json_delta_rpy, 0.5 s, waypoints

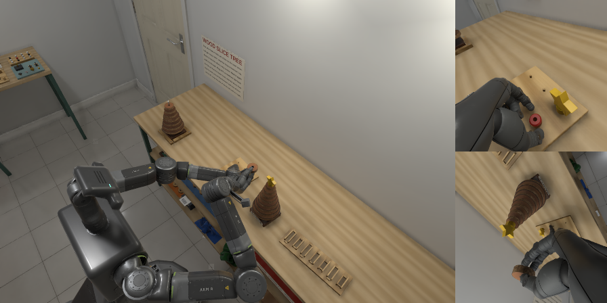R 554 -136 384, 97 26 0, 0 0 -100, 8, tips 15 34 124, 24 56 125, 6 58 125, -11 43 56, -22 41 51. L 692 53 29, 38 -14 -92, -34 -94 0, 19, tips 15 -23 124, 15 -71 125, 6 -43 74, -10 -40 66, -22 -39 59. Base. Camera 72 -585 1253, 42 51 -75, 77 -64 0

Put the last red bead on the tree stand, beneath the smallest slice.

{"right": {"position": {"x": 0.1, "y": -0.8, "z": 0.0}, "rotation": {"roll": 0.1, "pitch": -0.1, "yaw": 0.0}, "grip": 0.00, "thumb": {"thumb_x": 2.6, "thumb_y": 14.4, "thumb_z": -4.3}, "index": {"index_x": -2.5, "index_y": -10.5, "index_z": -4.0}, "middle": {"middle_x": 0.2, "middle_y": -4.9, "middle_z": -2.0}, "ring": {"ring_x": 0.7, "ring_y": -0.6, "ring_z": 0.4}, "little": {"little_x": 0.4, "little_y": 0.0, "little_z": -0.1}}, "left": {"position": {"x": 0.0, "y": 0.0, "z": -4.0}, "grip": 0.00, "thumb": {"thumb_x": 1.3, "thumb_y": -10.9, "thumb_z": -1.7}, "index": {"index_x": 0.9, "index_y": 11.9, "index_z": -2.1}, "middle": {"middle_x": 0.0, "middle_y": 0.0, "middle_z": -3.0}, "ring": {"ring_x": 0.0, "ring_y": 0.0, "ring_z": -3.0}, "little": {"little_x": 1.0, "little_y": 0.0, "little_z": -3.0}}, "base": {"forward": 0.3, "left": 0.0, "turn_left": 0.0}}
